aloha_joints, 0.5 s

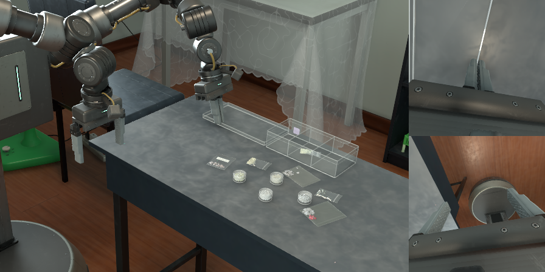R joints 139 -15 -122 90 -41 47 -157, 449 84 109, 0 0 -100, 0 -100 0, 110. L joints -19 112 14 116 -62 7 127, 440 527 20, 27 0 -96, 0 -100 0, 3. Torso joints 455. Camera 1464 -699 857, -58 66 -49, 74 67 3
[-0.324, 1.956, 0.242, 2.025, -1.088, 0.121, 2.216, 0.02, 2.423, -0.267, -2.135, 1.571, -0.714, 0.812, -2.748, 1.00, 0.455]

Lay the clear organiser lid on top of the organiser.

[-0.231, 1.988, 0.246, 2.023, -1.150, 0.201, 2.222, 0.00, 2.423, -0.266, -2.135, 1.572, -0.714, 0.811, -2.748, 1.00, 0.455]
